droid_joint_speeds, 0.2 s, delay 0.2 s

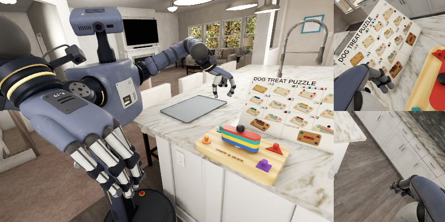R joints 45 125 -29 122 113 -57 14, 366 -439 1233, 0 0 -100, 100 0 0, 96, tips 15 -12 123, 21 106 124, 4 106 125, -13 107 122, -28 104 102. L joints 115 37 -102 114 74 -94 103, 522 152 1162, 0 0 -100, -88 -47 0, 47, tips 15 -16 124, 24 -77 125, 6 -78 125, -10 -41 66, -22 -40 59. Torso joints 759. Base. Camera 540 -584 1409, -35 85 -40, 94 34 -9

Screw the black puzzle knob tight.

[0.00, 0.01, 0.00, 0.01, 0.00, 0.00, 0.01, 0.00, 0.000, 0.000, 0.000, 0.000, 0.000, 0.000, 0.000, 0.000, 0.000, 0.000, 0.000, 0.000, 0.000, 0.000, 0.000, 0.00, 0.01, 0.00, 0.01, 0.00, 0.00, 0.00, 0.51, 0.000, 0.000, 0.000, 0.000, 0.000, 0.000, 0.000, 0.000, 0.000, 0.000, 0.000, 0.000, 0.000, 0.000, 0.000, 0.000, 0.000, 0.000, 0.00]
